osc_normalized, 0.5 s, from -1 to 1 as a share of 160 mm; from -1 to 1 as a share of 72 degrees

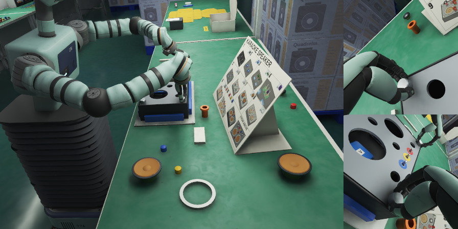R 614 -135 96, 0 -2 -100, 8 100 -2, 17, tips 13 24 104, 18 54 105, 3 54 105. L 617 141 96, -1 0 -100, -94 -34 1, 18, tips 14 -25 104, 18 -53 105, 4 -57 104. Base. Camera 672 -1043 612, -10 83 -54, 99 5 -9

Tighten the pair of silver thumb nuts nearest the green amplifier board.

[0.001, 0.014, -0.001, 0.000, -0.003, -0.873, 0.94, 0.000, 0.000, 0.000, 0.000, 0.000, 0.000, 0.000, 0.000, 0.000, -0.008, 0.007, 0.001, -0.004, -0.007, -0.855, 0.97, 0.001, -0.041, -0.020, -0.002, 0.033, -0.015, 0.000, 0.020, -0.007, 0.000, 0.000, 0.000]
